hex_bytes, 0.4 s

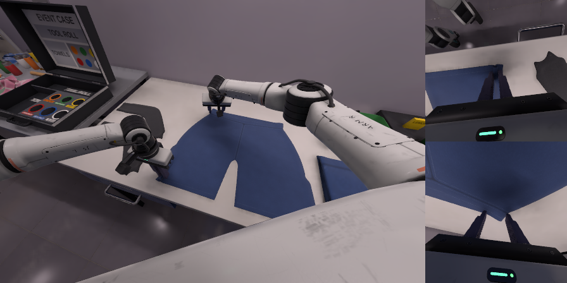R 21 510 613, 1 86 50, -100 -1 3, 55. L -196 526 246, 0 100 0, -96 0 28, 14. Base. Head -15 52. Camera 1360, 0 79 62, 100 0 0

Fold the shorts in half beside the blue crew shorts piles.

8008008008008008009117FE7D87FA800800800E5E800800800800800
